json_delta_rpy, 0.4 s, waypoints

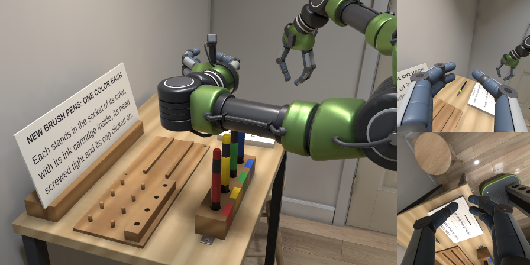R 341 -469 109, 1 0 -100, -94 34 -1, 19, tips 0 -19 145, 12 17 147, -12 17 146. L 478 -98 270, 42 -91 0, -91 -42 0, 30, tips 0 24 145, 12 -23 147, -12 -23 147. Base. Camera 194 777 585, 29 -83 -47, -94 -33 1

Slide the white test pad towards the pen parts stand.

{"right": {"position": {"x": -1.1, "y": -1.9, "z": 11.2}, "rotation": {"roll": 0.1, "pitch": 0.2, "yaw": 0.0}, "thumb": {"thumb_x": 0.0, "thumb_y": -0.4, "thumb_z": 0.5}, "index": {"index_x": 0.0, "index_y": -0.1, "index_z": 0.1}, "middle": {"middle_x": 0.0, "middle_y": 0.1, "middle_z": 0.6}}, "left": {"position": {"x": 0.4, "y": -0.4, "z": -0.1}, "thumb": {"thumb_x": 0.0, "thumb_y": 0.1, "thumb_z": 0.0}, "index": {"index_x": 0.0, "index_y": -0.1, "index_z": -0.1}, "middle": {"middle_x": 0.0, "middle_y": 0.1, "middle_z": -0.1}}, "base": {"forward": 0.1, "left": 0.1, "turn_left": 0.0}}
